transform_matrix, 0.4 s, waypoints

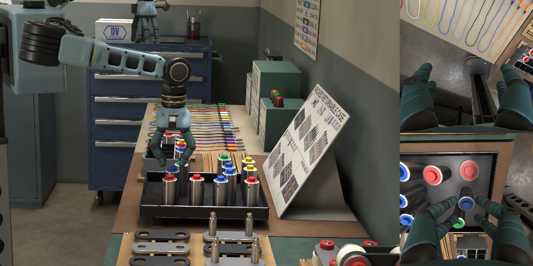R 255 -539 137, 0 0 -100, -90 43 0, 30, tips 19 -23 131, 19 23 131, -19 23 131, -19 -23 131. L 464 173 337, 0 0 -100, 0 -100 0, 112, tips 19 66 131, 19 -66 131, -19 -66 131, -19 66 131. Base. Camera -364 -1911 603, 43 86 -26, 90 -44 3
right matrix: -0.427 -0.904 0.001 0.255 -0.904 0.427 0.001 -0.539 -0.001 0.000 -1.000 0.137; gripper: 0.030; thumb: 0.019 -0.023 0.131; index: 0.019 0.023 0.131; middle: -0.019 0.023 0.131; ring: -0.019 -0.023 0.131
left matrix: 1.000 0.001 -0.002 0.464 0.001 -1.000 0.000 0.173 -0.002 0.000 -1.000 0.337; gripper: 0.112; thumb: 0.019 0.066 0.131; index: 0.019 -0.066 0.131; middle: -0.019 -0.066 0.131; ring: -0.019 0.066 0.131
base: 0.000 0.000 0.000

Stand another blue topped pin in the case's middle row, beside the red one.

right matrix: -0.428 -0.904 0.001 0.256 -0.904 0.428 -0.001 -0.540 0.001 -0.001 -1.000 0.104; gripper: 0.015; thumb: 0.019 -0.014 0.131; index: 0.019 0.016 0.131; middle: -0.019 0.014 0.131; ring: -0.019 -0.015 0.131
left matrix: 1.000 0.001 -0.002 0.464 0.001 -1.000 0.001 0.172 -0.002 -0.001 -1.000 0.337
